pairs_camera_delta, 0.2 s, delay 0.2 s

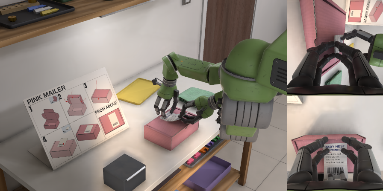R 97 73 1738, -9 83 55, 64 -37 67, 33, tips 19 -25 147, 18 25 146, -18 24 147, -18 -25 147. L 174 89 1677, -73 37 58, -47 -88 -4, 0, tips 18 4 147, 18 -7 146, -18 -5 146, -18 6 146. Base. Camera 993, 0 -88 -48

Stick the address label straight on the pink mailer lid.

R: position x=+1 y=+11 z=+5 rotation rx=-0.1 ry=-0.3 rz=+0.1 thumb thumb_x=+0 thumb_y=+0 thumb_z=+0 index index_x=+0 index_y=+0 index_z=+0 middle middle_x=+0 middle_y=+3 middle_z=+2 ring ring_x=+0 ring_y=+0 ring_z=+1 | L: position x=+0 y=+0 z=+0 rotation rx=-0.1 ry=+0.1 rz=-0.1 thumb thumb_x=+0 thumb_y=+2 thumb_z=+0 index index_x=+0 index_y=-2 index_z=+0 middle middle_x=+0 middle_y=-2 middle_z=+0 ring ring_x=+0 ring_y=+2 ring_z=+0 | base forward=+0 left=+0 turn_left=+0.0
